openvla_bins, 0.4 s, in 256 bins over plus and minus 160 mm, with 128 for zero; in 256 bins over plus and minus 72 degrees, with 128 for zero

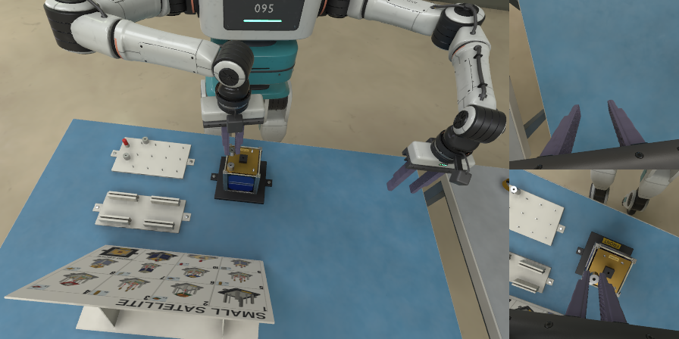R -58 -54 693, -8 50 86, 98 -10 15, 16. L 399 46 728, -8 51 86, -99 -11 -3, 52. Base. Camera 1603, 8 -51 -86

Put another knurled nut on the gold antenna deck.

167 149 128 132 100 80 1 128 128 128 128 128 128 103 128 128 128
